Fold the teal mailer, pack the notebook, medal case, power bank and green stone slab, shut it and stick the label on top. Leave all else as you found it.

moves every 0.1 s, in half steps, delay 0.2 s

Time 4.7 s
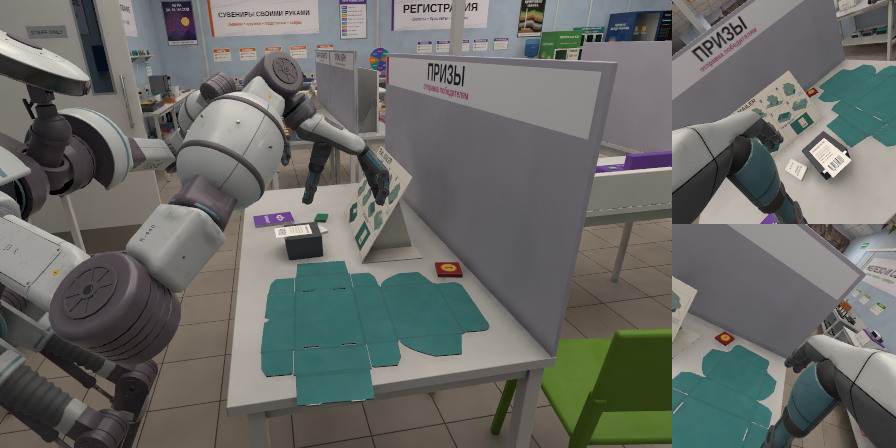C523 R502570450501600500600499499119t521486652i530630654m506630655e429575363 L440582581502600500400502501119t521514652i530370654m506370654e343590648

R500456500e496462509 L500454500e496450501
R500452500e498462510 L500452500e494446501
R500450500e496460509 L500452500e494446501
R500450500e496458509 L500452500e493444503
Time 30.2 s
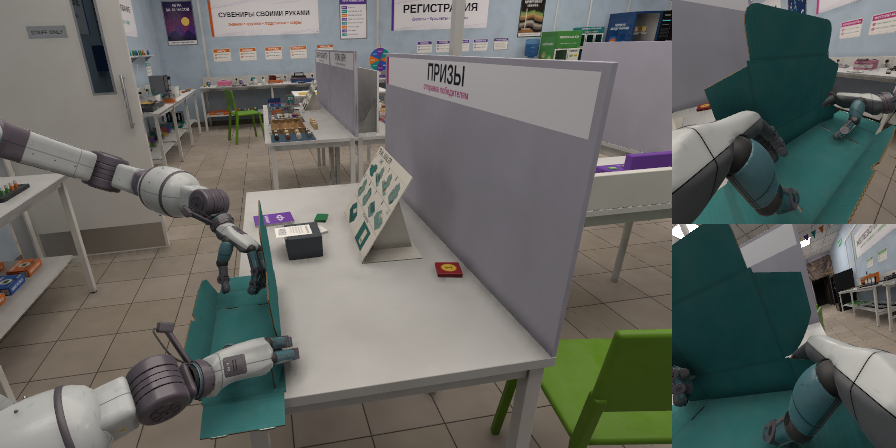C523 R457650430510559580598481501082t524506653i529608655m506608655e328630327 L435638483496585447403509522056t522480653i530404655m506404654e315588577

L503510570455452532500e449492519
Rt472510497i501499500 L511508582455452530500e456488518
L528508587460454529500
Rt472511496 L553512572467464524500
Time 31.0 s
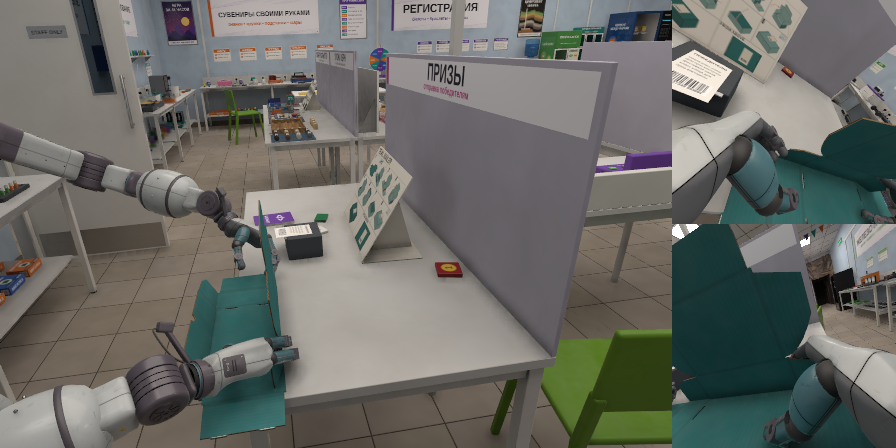C523 R457650430510559580598481502081t524507653i530608655m506608654e328630327 L445638509515542410411466470056t522480653i530404655m506404654e305591578

Rt472511496 L465512450502498500500
Rt472512497i499498500m500501501 L446512453e468490516
L452510446500496500500
L466512434500490498500
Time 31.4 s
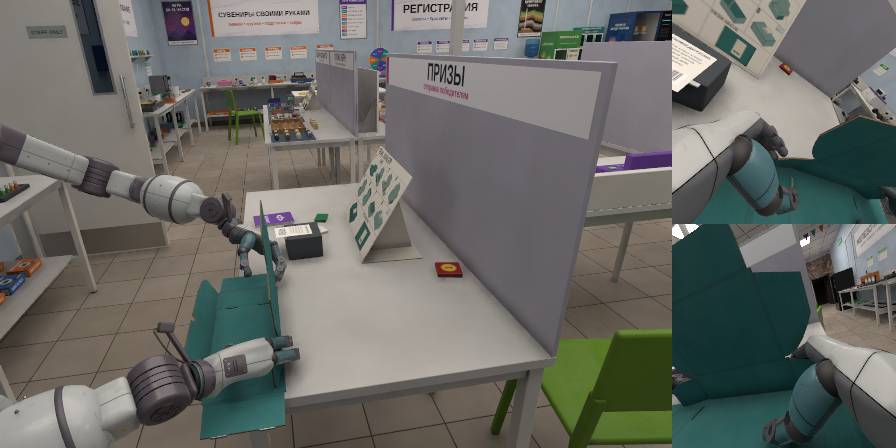C523 R457650429510559580598481502081t525506653i530608655m506608654e328630327 L444639498515542411411466469056t522480653i530404655m506404654e304591578

Rt473511496 L479512422501484496500e467566461
L493512419502480492500e456612422
Rt473512496 L506510426504474491500e452634393
Ri500499500 L519508432504468491500
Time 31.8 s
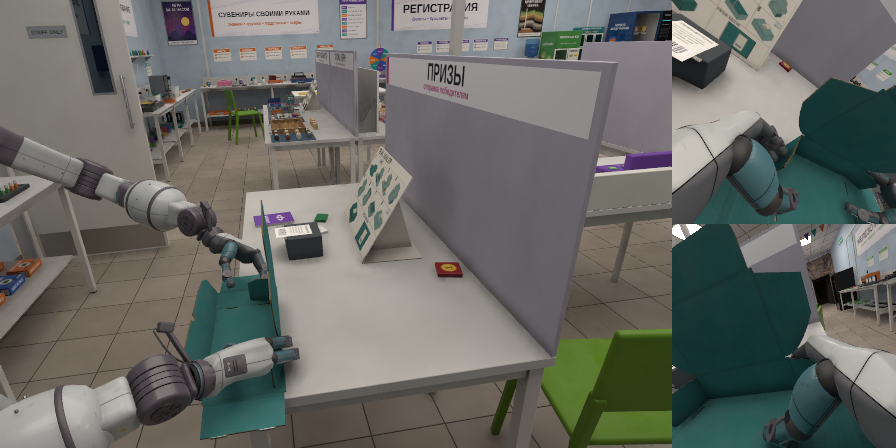C523 R457650429510559580598481502081t525507654i530608654m506609655e329629326 L437640488522543412413469462057t522480653i530402655m506404655e299596576

L531506437504464489500
L532508449504468491500i501501500
L529508467505476493500
L515506499507500497500
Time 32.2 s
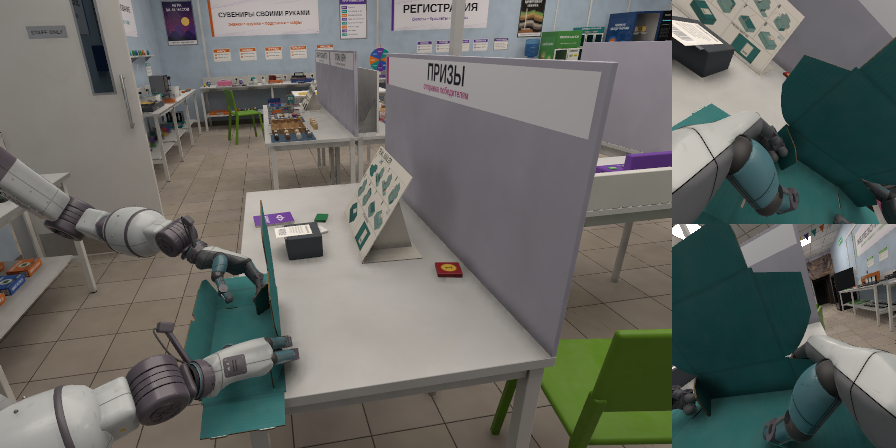C523 R457650429510559580598481502081t525507654i530608654m506609655e328630327 L441641473545542421422477443056t522480653i529404655m506404655e290626545

Ri499499501 L499506524508524502500
Rt473511496 L490504549510540502500e532396639
L485506554511546504500i500499500e536380640
Rt474512496 L484504552511548504500e546366631
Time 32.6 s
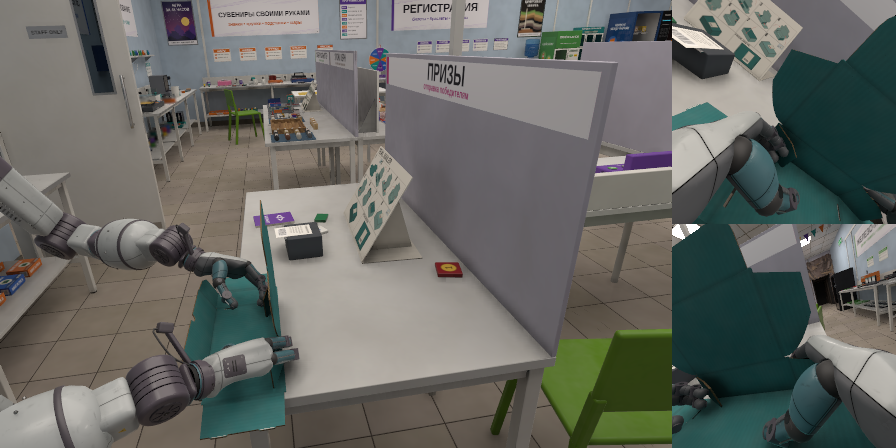C523 R457650429510559580598481502081t525507654i530609655m506609655e328630327 L442641472546544423421481442055t522480653i530405655m506404654e291625547

L486502548510546502500
L490502549509540498500
Ri500497500 L492504549509536498500e532412557
Rt474513496 L493504546509536496500e513458527
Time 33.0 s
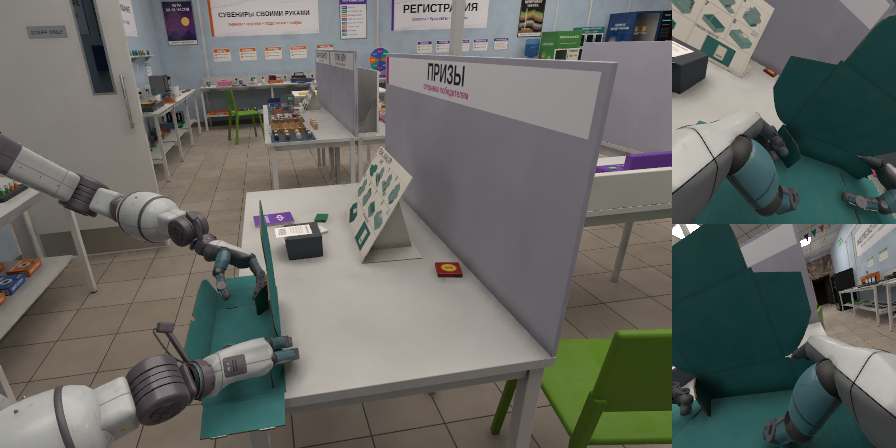C523 R457650429510559580598481502082t525507653i529609655m506609655e328630327 L436641482517552416406484471056t522480653i530404655m506404654e302595575

L494502542506536489500e496504499
L495502538505536483500e482538478
Ri500498500 L497502538505536476500e478556465
Rt474513497 L494502542505542473500e485570450
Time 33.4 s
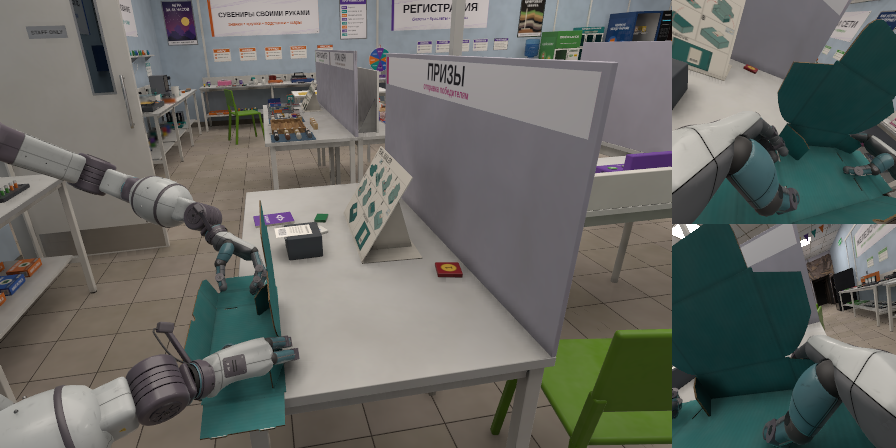C523 R457650430510559580598481502081t525507653i530608655m506609655e328630327 L433641491501556417401491493056t522480653i530404655m506404654e301593577

L490502551505550466500e498568447
Rt474513497 L478502549502552458500e503554454
Ri500499500 L464504538497548451500
L446508518490540445500
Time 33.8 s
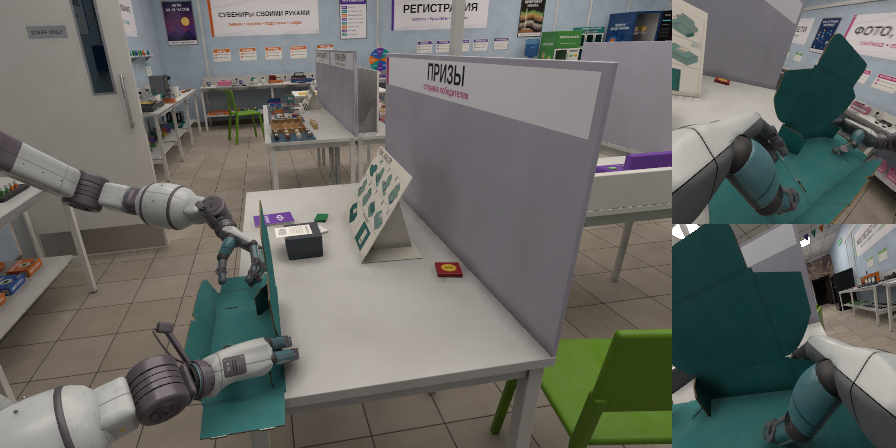C523 R456650429510559580598481502081t525507653i530607655m506609655e328630327 L430640498490560420402509519056t522480653i530404655m506404654e300603570

L429510498481534441500
L431512478475526440500
Rt474513497 L452510462471514439500
Ri500499500 L488502455474504448500
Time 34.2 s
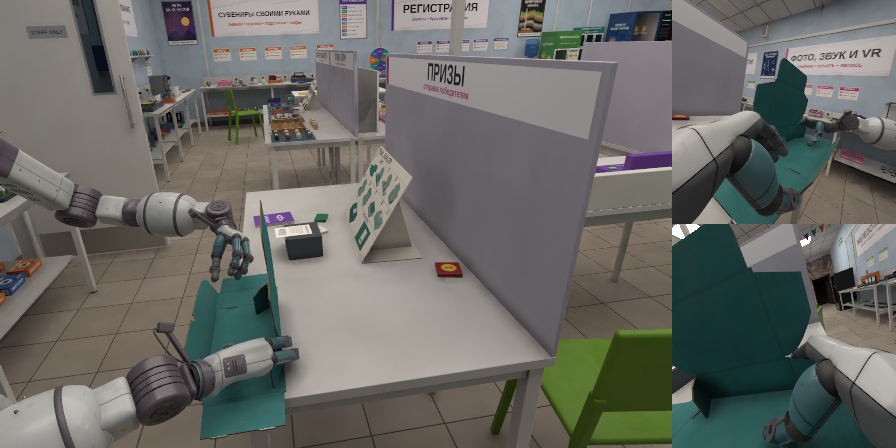C523 R457650429510559580598481502081t525507653i530608655m506609655e328630327 L419640503491560420422546543056t522480653i530404655m506404654e294613562

L524494460479498463500
L553484470486498479500
Ri499499500 L568482477e558506475
L567482470e560496487
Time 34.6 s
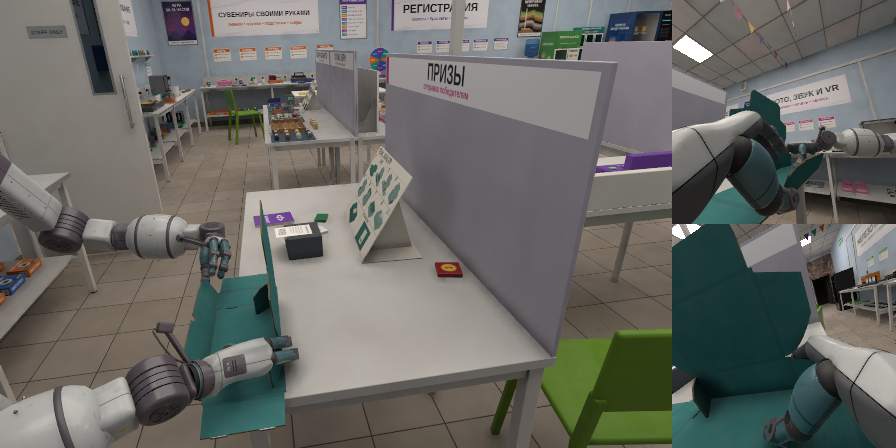C523 R456650429510559580598481502080t525508654i530608654m506609655e328630327 L414639495507545411447577535056t522480653i530404655m506404654e290626547

L561482457e550498485
L544488441t499499500e533506478
L528492430e515512474
L509500424e497516473
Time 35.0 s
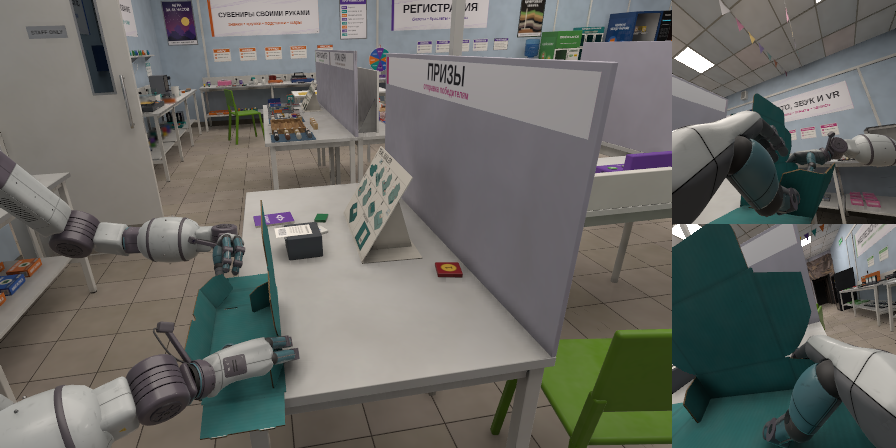C523 R457650429510559580598481502081t525507654i530608654m506609655e328629326 L427633488508542410450580533057t522481653i530404655m506404654e303627541

Rt475513496 L494510425e483520474
L489514443e480516480
L494512470t501499501
hold
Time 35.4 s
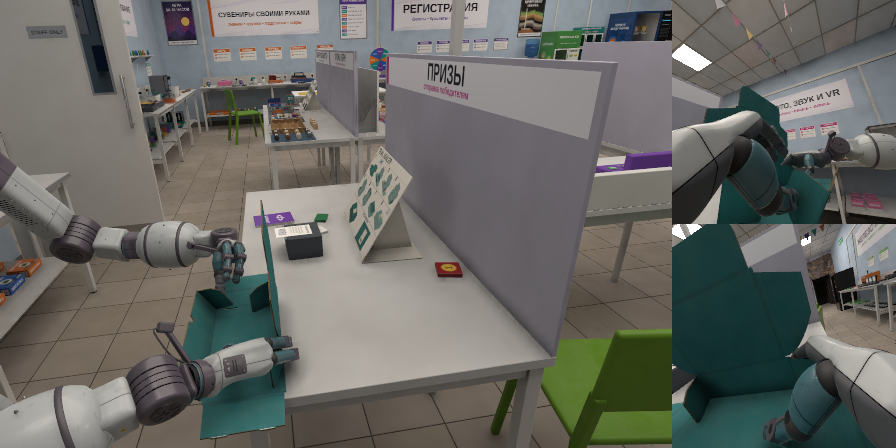C523 R456650429510559580598481502081t525507654i530608654m506609655e329629326 L428632475508543410450580533056t521481653i530404655m506404654e302629537

hold
hold
Lt501501500
hold
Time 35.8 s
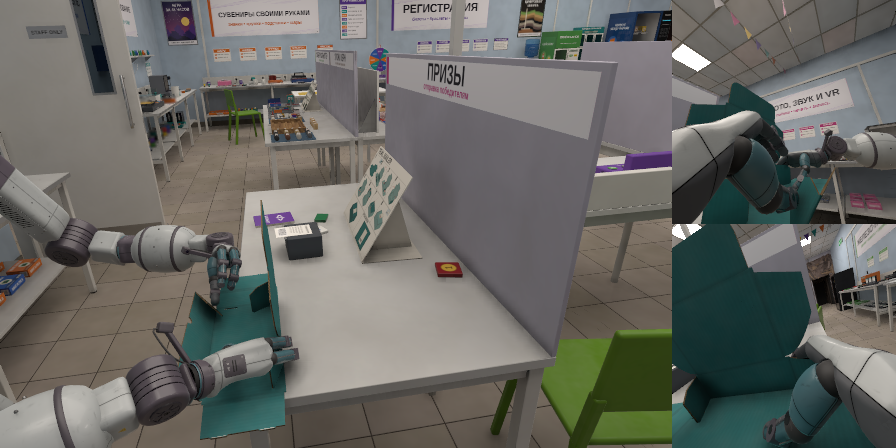C523 R456650430510559580598481502081t525507653i530609654m506609655e328630327 L427633471509543410450580533055t521479654i530404655m506404654e301630536

Ri500498501 L506506499
L508508500t501501499
hold
Lt500502499
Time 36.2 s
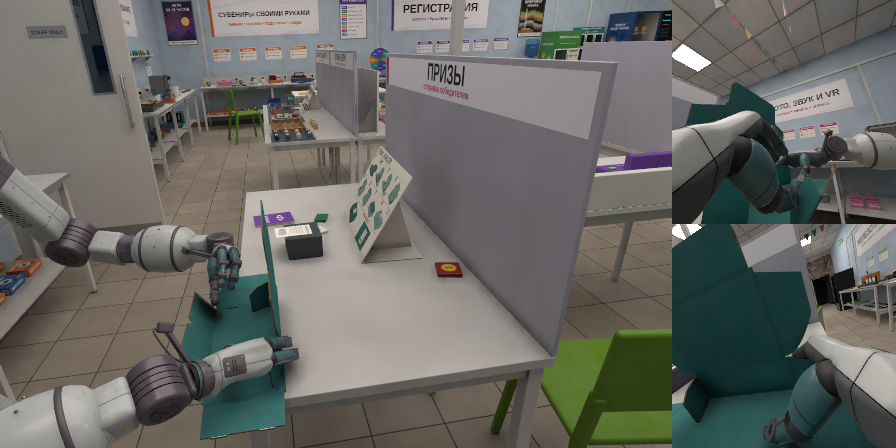C523 R456650430510559580598481502081t525507653i530609655m506609655e328630327 L427633471509543410450580533055t522480654i530404655m506404654e301630536

L506506501t500502500
Ri500497500
L507504504t500503500i500499500m500499500
L511494539t500506500i500495500m500495500
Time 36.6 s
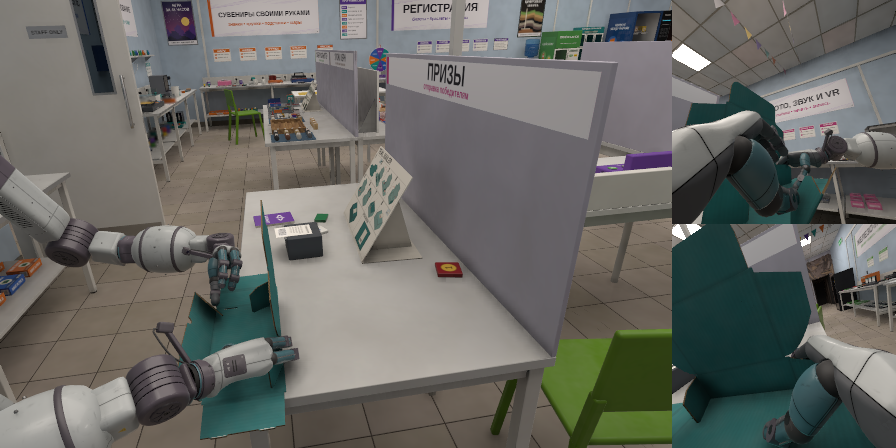C523 R456650430510559580598481502081t525507653i530609655m506609655e328630327 L427634471509543410450580533056t522480653i530404655m506404654e301630535

Ri500498500 L518484585500498502500t500509500i500494500m500494500
Rt474513497 L521494620495484515500t500508500e485478544
L515518621488468532500t500502500e451486541
L486540593479458545500t500498500
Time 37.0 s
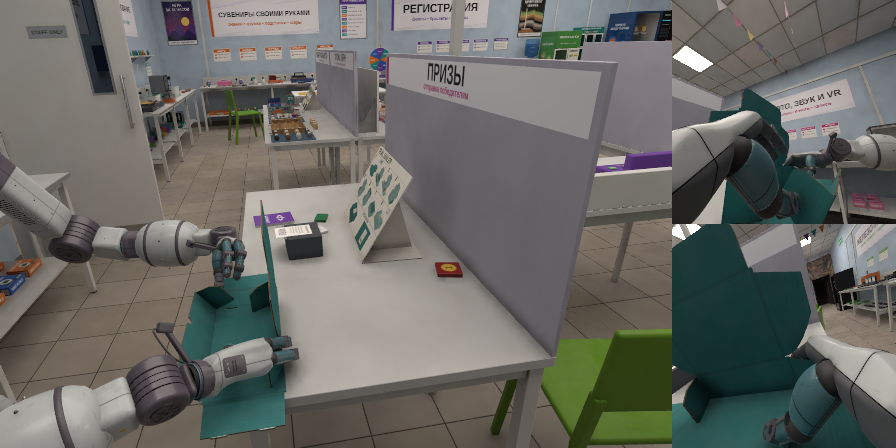C523 R456650429510559580598481502081t525507653i530607655m506609655e328630327 L429631482509543410449580532068t522487653i530399655m506399655e302628538

Ri500499500 L454542556470456547500
L424546524462456548500
Ri499500500 L411544509460458547500e331510479
L404546502458458549500e329498477
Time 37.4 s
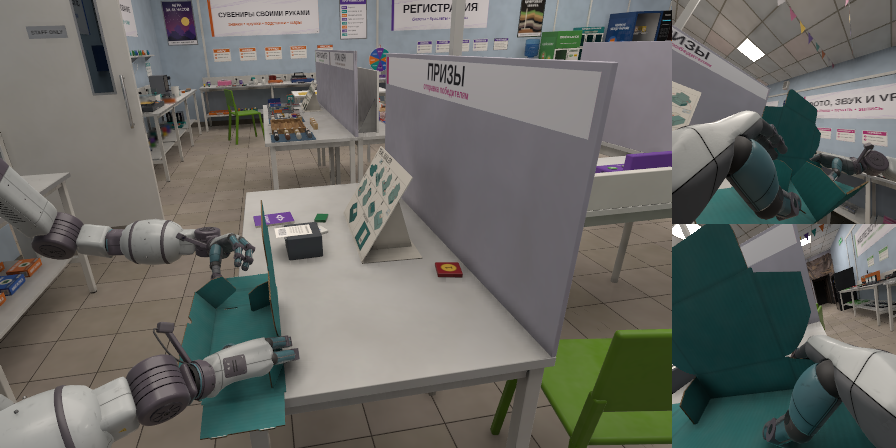C523 R456650429510559580598481502080t525507653i530607655m506609655e328629326 L424637498523533408423563503069t522487653i530398654m506398654e286628544

L406544502458458549500e338486476
L415556498461462543500e363486463
L431570490469470535500e395494453
L463590482480480520500e447516437
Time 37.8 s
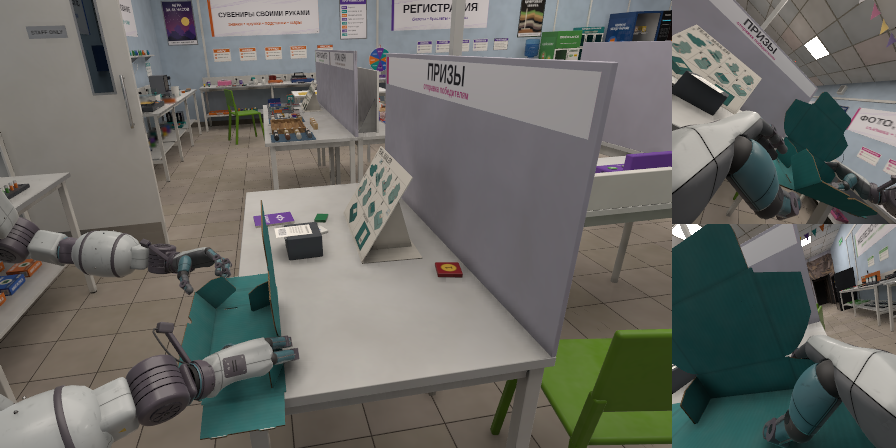C523 R456650429510559580598481502081t525508653i530608655m506609655e328630326 L405644500541517410411530465068t522487653i530398654m506398654e253627540

L494606476492492509500e498536428
L541578479
L576534488
L572484498502502502500
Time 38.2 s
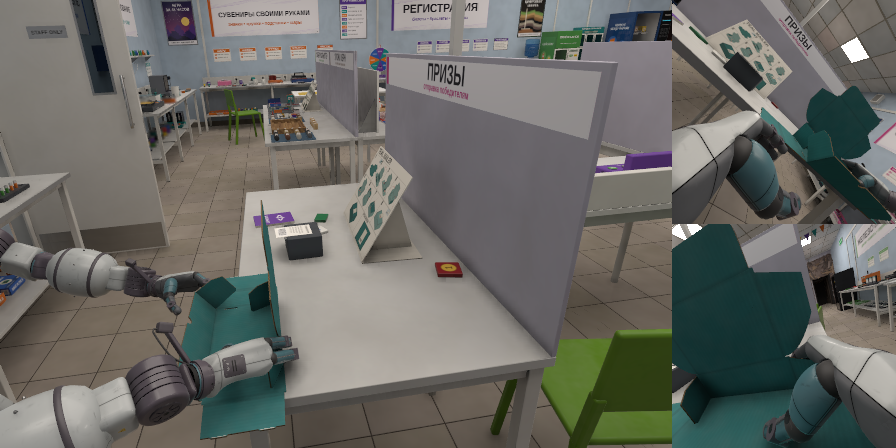C523 R456650429510559580598481502080t525508654i530609655m506609655e329630326 L399661496549512414413515453068t522487653i530398654m506398654e240630529

Ri500498500 L540464502505504505500
L517456509517518507500e524452607
L513460517531532510500i499500500e546428641
Rt475512496 L516462523540542514500e564412653
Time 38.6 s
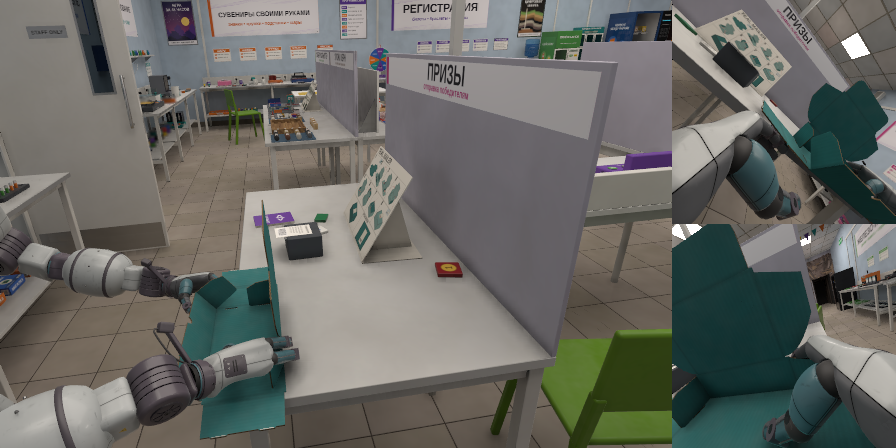C523 R457650429510559580598481502081t525507654i530608654m506609655e328629326 L410658495547514413412514455068t522487653i530398654m506398654e251632531

L515460519549544518500i500499500e575400647
Rt474511496 L514452513557544519500e582396632
L513450505562534518500e580388620
L513452496562522514500i501498500e576392601
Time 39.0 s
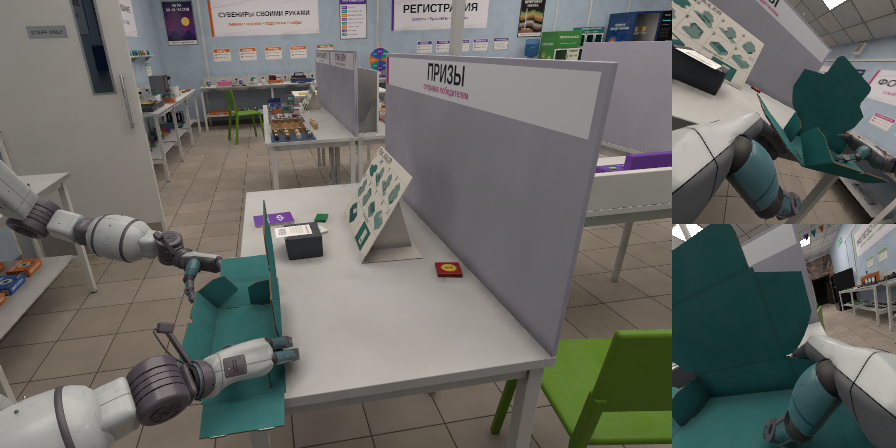C523 R457650430510559580598481501080t525508653i530608654m506609655e328630327 L410649499516548414401513489068t522487653i529399654m506398654e266611564

L510456490559512512500e561416571
Rt474511497 L509464483553502508500
L508472479548494505500
L509476475544490505500
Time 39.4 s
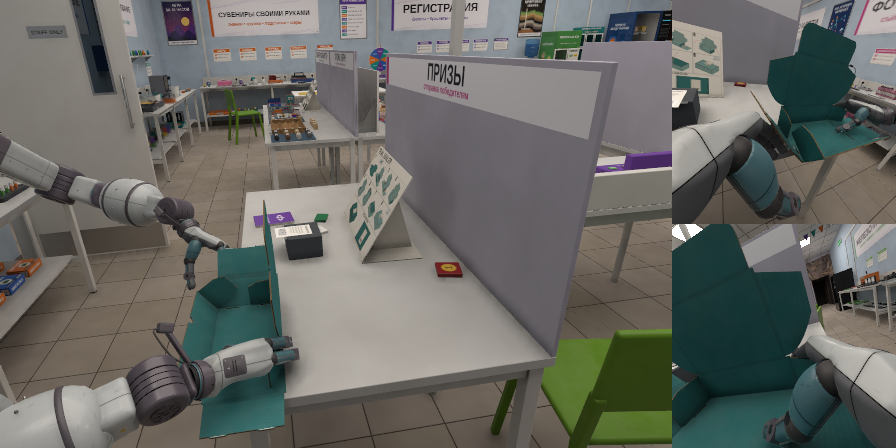C523 R457650430510559580598481501080t525508653i530608654m506609655e328630327 L410642498503579439400506502068t522486653i530398654m506398654e278595579

L510476471544480507500
L509480465545466509500
Ri501499501 L510484459545454509500
L511492455541446498500
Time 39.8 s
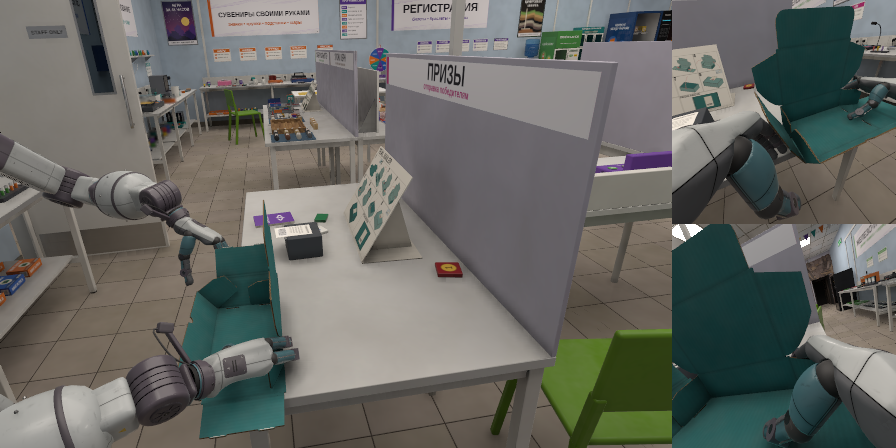C523 R457650429510559580598481502080t525508653i530608654m506609655e328630327 L411637494506594466401503489069t522486653i530397654m506398654e285603573

Rt474510497 L512502451537446487500
Rt474510497 L508514449530448473500
Ri501495501 L510520451528454463500i502500501e495580393
Ri500496500 L513522466524456462500e491568398
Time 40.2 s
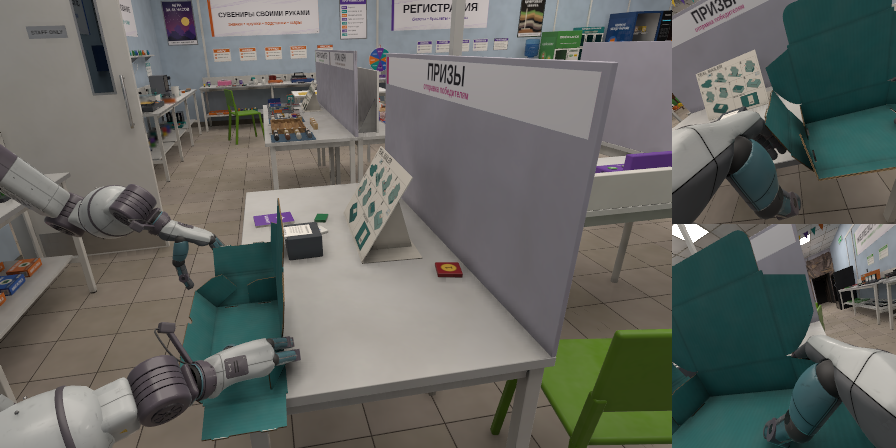C523 R457650429509559580598482502078t524511654i530610655m506609655e329629326 L413636488524596489414516452069t522486653i530397654m506398654e291621553

Rt475505497i499495500 L520516471516458472500i501501500e511558400
L531504476507466493500e541546404
Rt475504496 L545492478501476515500i500501500e573528417
Rt475503496i500495500 L548482485498498518500e569506459
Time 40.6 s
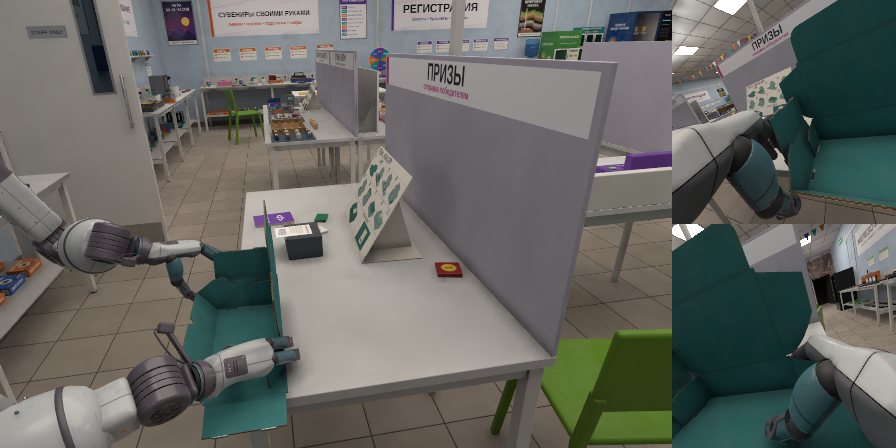C523 R457650429510559580598481502077t524511654i530609655m506609655e329629326 L416637484543590507435537434069t521486653i531397655m506398654e290630538

Rt475502496 L540482492500524510500t501499501i499501500e535486517
Rt475502497 L527486497504540499500e501472559
Rt475502497 L519484496507542493500e492466570
Rt475501497i500497500 L518488481512524502500
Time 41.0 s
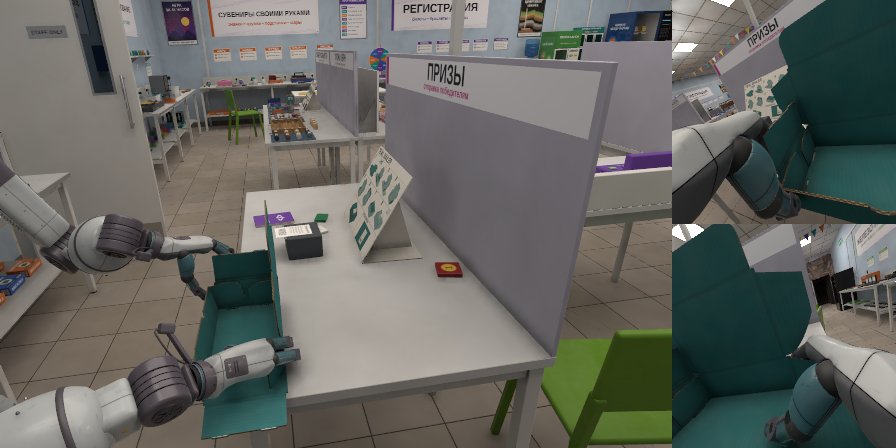C523 R457650429510559580598481502077t524510653i530607654m506609655e329629326 L423633481537593506430532437070t521488653i530398655m506398654e301633530

L523494466519494518500t501499500
Rt475500497 L526502452520472532500t501496500i501502500m500502500
Rt475499497i500497501 L527510446519466540500t501492500i501504500m500503500
Rt475498497 L524518450514474542500t502493500
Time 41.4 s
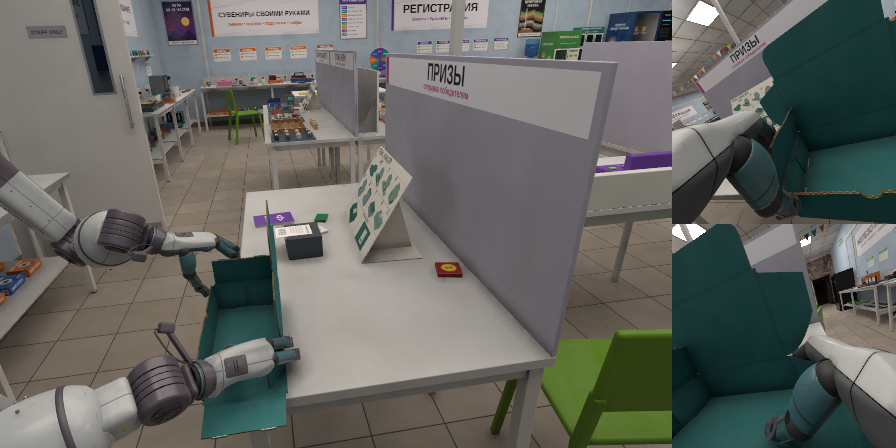C523 R457650429510559580598481502077t524511653i530607654m506609655e329629326 L426630477530594515424533444069t520488654i528398655m506398654e312631528

Ri500497501 L519530455510484534500t502496500i502503500e570504404
Rt475498496i500497500 L516538460505492527500t503500500m500499500e539506426
Rt475497496 L512544462498496520500t502499500i502506500m500501500e521506445
L510550471495496515500t501500500
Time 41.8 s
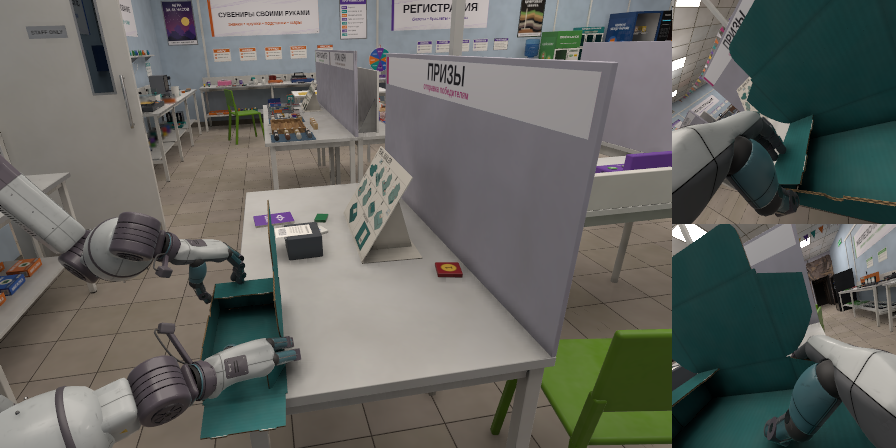C523 R457650429510559580598481501078t524510653i529608655m506609655e329629326 L428633469506597525427522435065t520483654i529398655m505398654e327631510

Rt475496496i501497500 L507562487491498515500t501500500i500502500
Rt475495497 L504556501489498512500
L503530505
Rt474495497
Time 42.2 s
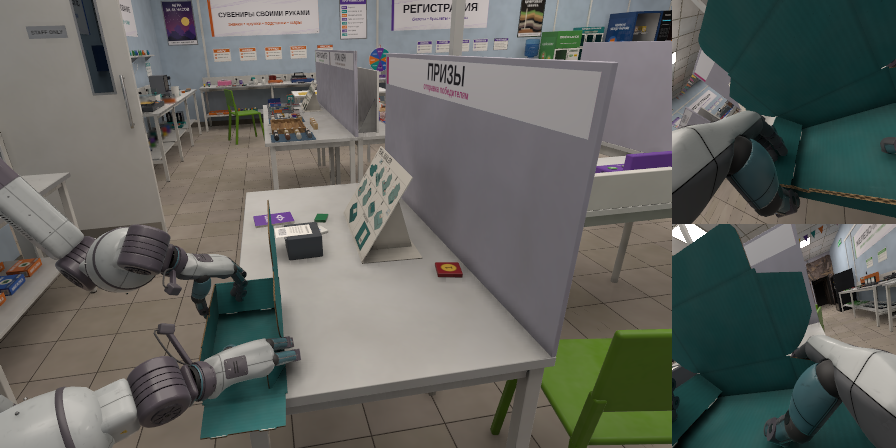C523 R457650429511559580598481501078t525510653i530608654m506609655e329630327 L429640465499597524426515434061t520484653i530402655m506403654e328632505

Lt501500500
Rt474494497
Rt474493496
hold
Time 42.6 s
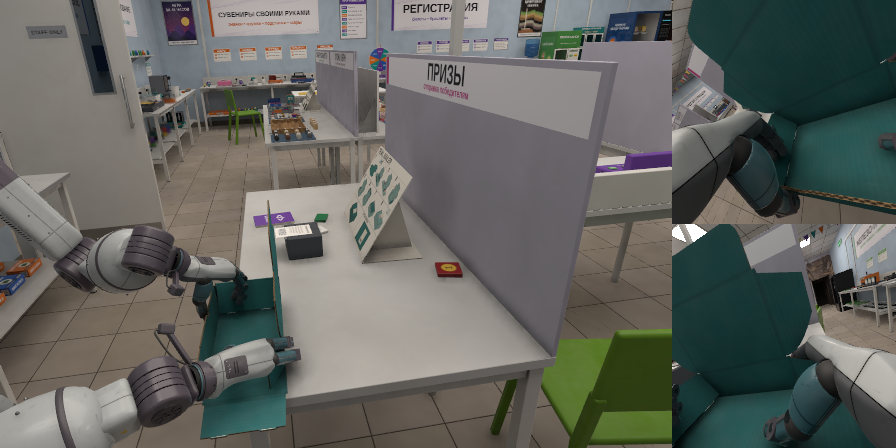C523 R458650429510559580598480502078t525510654i530607654m506609655e329629326 L429641465498598522426513434062t520485653i530402655m506403654e327633504

Rt474492496i500499501 L501510504498504502500
Rt474492496 L491516515493534503500t501500500i500498500m499497501
Rt474492496 L480520527489566504500t501502500i500496500m499495501e433496611
L474520538487584502500t500503500i500494500m500493501e418482647
Rt474491495 L478516539485588501500t500503500m500493500e421464656
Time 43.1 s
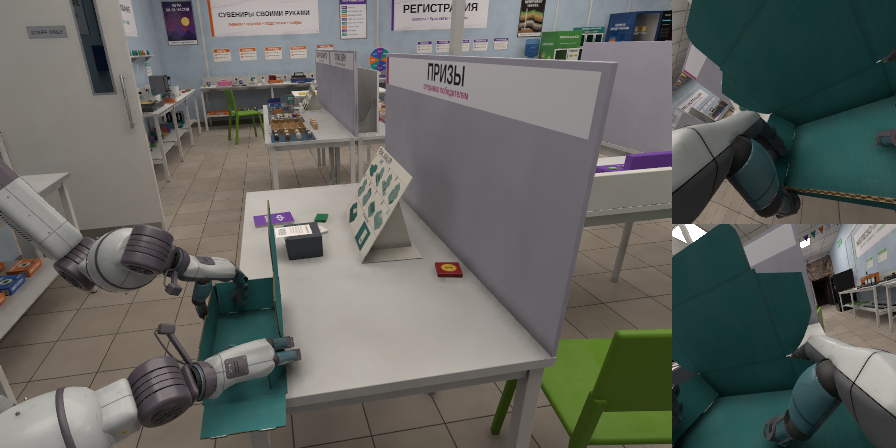C523 R458650429511559580598480501079t525509654i530608655m506609655e329629326 L429641465499598521421512440063t521485653i530402655m506403654e325633508

L482514539485588503500m500493500e429446655
Ri500498500 L488510538485588503500e446428652
Rt474491496 L499510538486588508500m499497500
Rt473492496 L509508538489588512500
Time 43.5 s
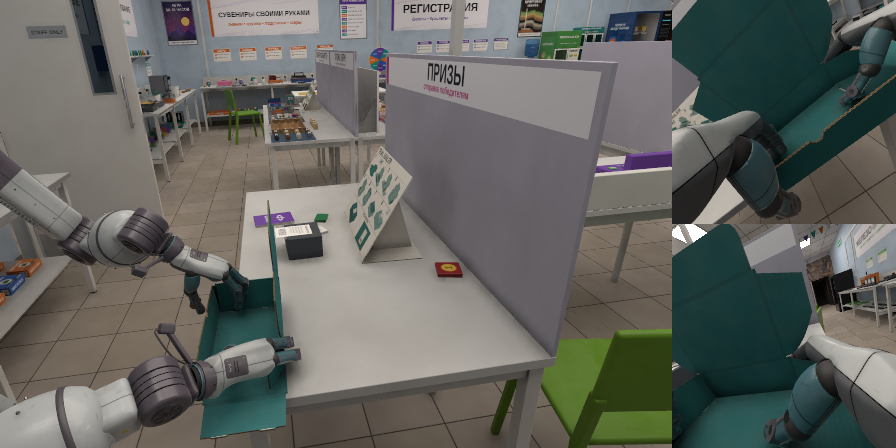C523 R458650429511559580598480501080t524508653i530608655m506609655e329629327 L424644472509599511400508502072t521488653i530396655m506396654e309622545

L521506539493588517500
L528506536496586522500
Rt472491495 L541504532504584521500m499501500
L550502526513584519500e607450486
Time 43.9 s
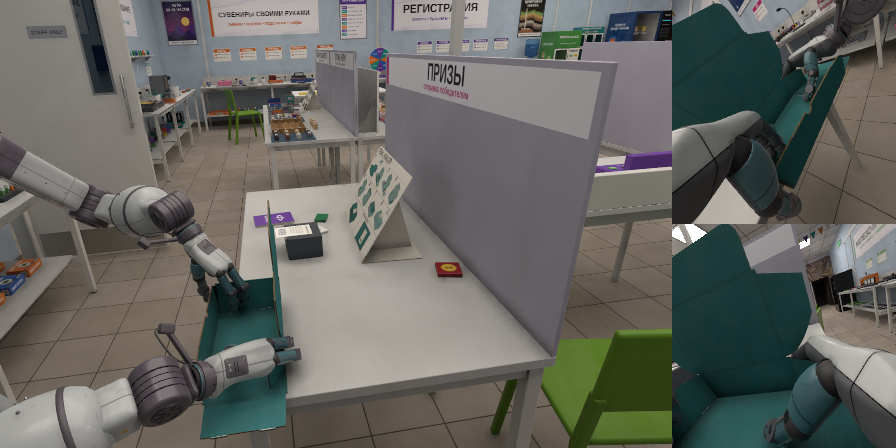C523 R458650429511559580598480501079t524508653i530608655m506609655e329629327 L425645478506600504415503553074t521488653i530396655m506393654e312608561

L557502521519586518500m499502501
L554500517519580516500
Ri500499499 L537500511514552511500m500503500
Rt471492494 L517504505507522505500
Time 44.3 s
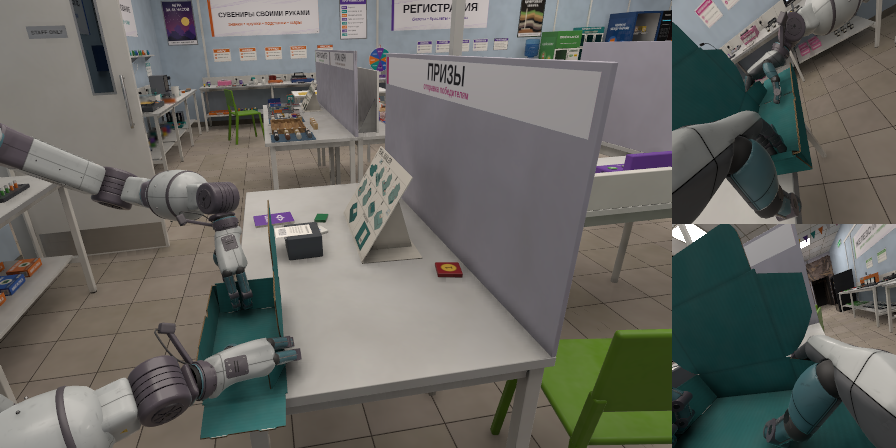C523 R458650429511559580598480501080t524508653i530608655m506609655e329629327 L432644484498599512460488591074t521488653i530396655m505393654e331597561

hold
Lm501502500
Rt471494495i500500501 L504504501
Rt471495495 Li500501500m501503500
